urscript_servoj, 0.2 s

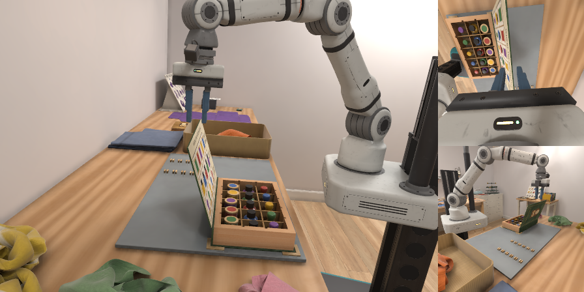R joints -44 36 66 0 78 -60, 515 445 260, 0 0 -100, 97 24 0, 24. Torso joints 452. Camera 286 1101 402, 24 -93 -29, -96 -27 7
servoj([-0.7755, 0.6284, 1.1513, -0.0031, 1.3597, -1.0389])
rq_move(199)
set_torso([0.452])

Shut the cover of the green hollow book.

servoj([-0.7763, 0.6344, 1.1907, -0.0034, 1.3150, -1.0373])
rq_move(185)
